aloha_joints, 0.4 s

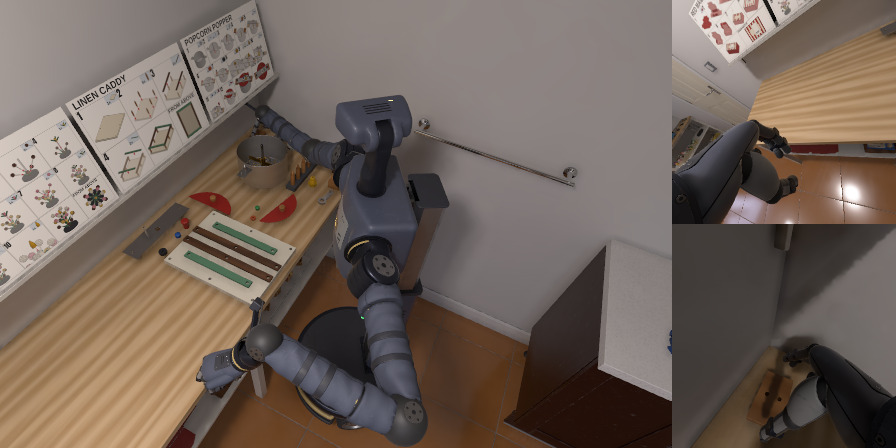R joints 23 51 28 45 -3 -62 81, 397 -864 902, 37 -18 -91, -44 -90 0, 96, tips 15 -9 124, 24 103 125, 6 103 125, -10 40 66, -22 39 60. L joints 112 95 -96 126 79 -73 32, 431 399 1123, 0 0 -100, -100 0 0, 33, tips 14 -23 124, 23 -70 125, 6 -71 125, -10 -40 66, -22 -39 60. Torso joints 745. Base. Camera 274 784 2090, -12 -65 -75, -99 10 7
[1.960, 1.660, -1.674, 2.199, 1.372, -1.273, 0.567, 0.34, 0.014, -0.023, 0.124, 0.023, -0.070, 0.125, 0.006, -0.071, 0.125, -0.010, -0.040, 0.066, -0.022, -0.039, 0.060, 0.409, 0.889, 0.496, 0.788, -0.047, -1.074, 1.415, 1.00, 0.015, -0.009, 0.124, 0.024, 0.103, 0.125, 0.006, 0.103, 0.125, -0.010, 0.040, 0.066, -0.022, 0.039, 0.060, 0.745, 0.000, 0.000, 0.000]

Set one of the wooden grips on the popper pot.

[1.960, 1.659, -1.674, 2.198, 1.372, -1.273, 0.566, 0.34, 0.014, -0.022, 0.124, 0.023, -0.070, 0.125, 0.006, -0.071, 0.125, -0.010, -0.040, 0.066, -0.021, -0.039, 0.060, 0.449, 0.888, 0.470, 0.755, -0.064, -1.062, 1.423, 1.00, 0.015, -0.009, 0.124, 0.024, 0.103, 0.126, 0.006, 0.103, 0.125, -0.010, 0.041, 0.065, -0.021, 0.039, 0.059, 0.745, 0.000, 0.000, 0.000]
